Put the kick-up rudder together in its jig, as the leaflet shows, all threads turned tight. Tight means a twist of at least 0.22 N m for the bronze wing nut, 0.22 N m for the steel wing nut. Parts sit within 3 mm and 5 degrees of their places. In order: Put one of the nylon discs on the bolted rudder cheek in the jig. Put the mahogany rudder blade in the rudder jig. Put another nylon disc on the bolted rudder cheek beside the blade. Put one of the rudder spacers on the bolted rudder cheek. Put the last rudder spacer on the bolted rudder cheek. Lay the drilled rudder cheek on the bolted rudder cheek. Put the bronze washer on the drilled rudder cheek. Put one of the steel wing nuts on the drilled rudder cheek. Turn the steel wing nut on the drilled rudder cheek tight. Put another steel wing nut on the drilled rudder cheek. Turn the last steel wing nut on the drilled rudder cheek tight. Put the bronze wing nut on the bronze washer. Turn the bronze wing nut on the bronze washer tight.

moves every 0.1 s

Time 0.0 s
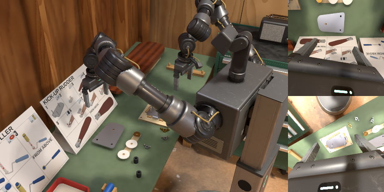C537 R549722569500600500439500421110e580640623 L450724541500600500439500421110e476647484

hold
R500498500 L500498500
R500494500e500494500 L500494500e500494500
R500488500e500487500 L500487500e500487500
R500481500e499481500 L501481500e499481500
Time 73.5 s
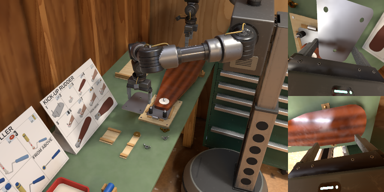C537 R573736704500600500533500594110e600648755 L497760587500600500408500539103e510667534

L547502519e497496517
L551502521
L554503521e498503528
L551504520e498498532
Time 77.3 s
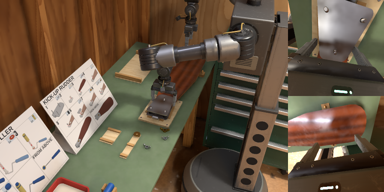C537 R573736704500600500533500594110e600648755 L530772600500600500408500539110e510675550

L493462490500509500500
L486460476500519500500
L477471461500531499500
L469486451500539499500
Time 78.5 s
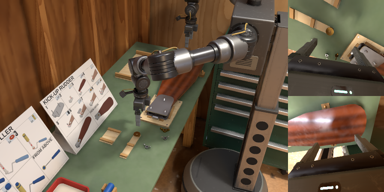C537 R574736704500600500533500594110e600648755 L498761550500600500526500597110e519658504

L488540480499517500500e502527498
L495535492e500526503
L500522499500502501500e500516502
L500509501
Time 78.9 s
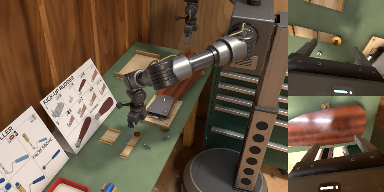C537 R573736704500600500533500594110e600648755 L494774545501600500540500592110e520667504

hold
hold
hold
L500507501500500500460
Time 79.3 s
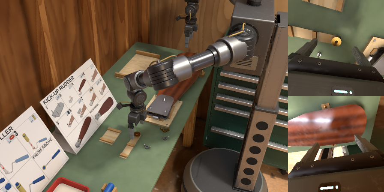C537 R574736704500600500533500594110e600648755 L494775545500600500540500592110e520667504

L500513501500500500460
L500516501500500500460
L500514500500500500460
L500509500
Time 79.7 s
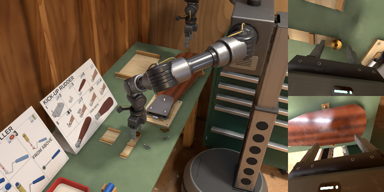C537 R574736704500600500533500594110e600648755 L494781545500600500540500592059e519671505

hold
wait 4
L500500500500500500460
L500500500500500500460
L500500500500500500460
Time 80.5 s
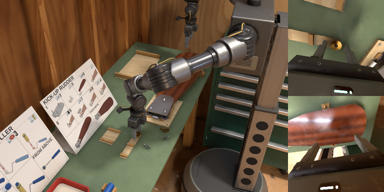C537 R574736704500600500533500594110e600648755 L494781545500600500540500592048e519671506

L500500500500500500460
L500500500500500500466
hold
L500491500
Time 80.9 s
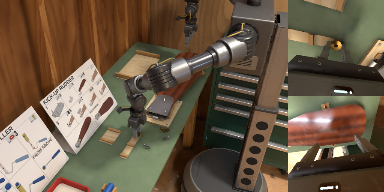C537 R574736704500600500533500594110e600648755 L494781545500600500540500592033e519671506

L500475500
L501456501
L503441503
L509443513e502466495
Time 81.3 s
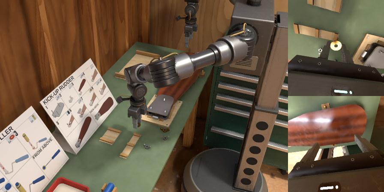C537 R574736704500600500533500594110e600648755 L495763546499600500540500592033e521663501

Re500501500 L519458530e494475510
L528478545
L532491552
L533498553
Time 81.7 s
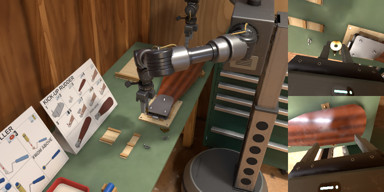C537 R574736704500600500533500594110e600648755 L506754563500600500540500592033e517656509

L534500553
L535500553e483503549
L534500552e485500554
L534500553
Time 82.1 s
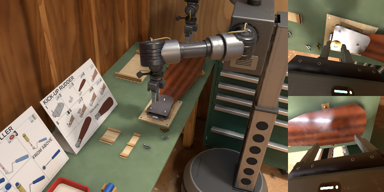C537 R574736704500600500533500594110e600648755 L518754581500600500540500592033e510658528

L534500554
L531500549
L525500539
L517500525
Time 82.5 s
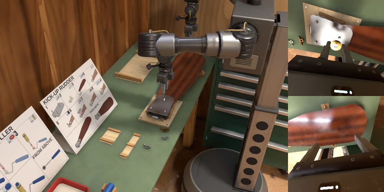C537 R574736704500600500533500594110e599648755 L531754601500600499540500592033e508660550

L508500512
hold
hold
hold
